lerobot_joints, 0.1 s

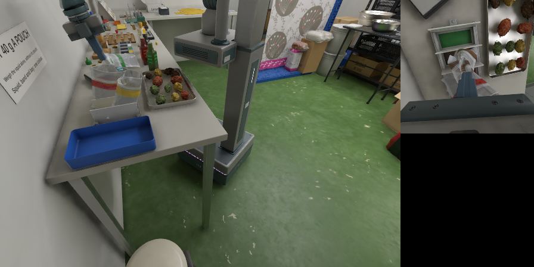R joints -84 54 -4 61 8 75 -66, 127 618 1008, -10 -17 -98, -57 -80 20, 0. Torso joints 601. Base. Camera -574 931 1236, 46 -59 -66, -78 -62 0
{"j1.pos": -84.2, "j2.pos": 54.3, "j3.pos": -4.1, "j4.pos": 61.2, "j5.pos": 7.8, "j6.pos": 75.4, "j7.pos": -65.6, "grip.pos": 0, "t1.pos": 601.1, "forward.pos": 0.0, "left.pos": 0.0, "turn_left.pos": 0.0}

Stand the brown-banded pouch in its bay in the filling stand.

{"j1.pos": -83.1, "j2.pos": 57.7, "j3.pos": -3.6, "j4.pos": 57.2, "j5.pos": 8.7, "j6.pos": 79.2, "j7.pos": -64.8, "grip.pos": 0, "t1.pos": 601.2, "forward.pos": 0.0, "left.pos": 0.0, "turn_left.pos": 0.0}
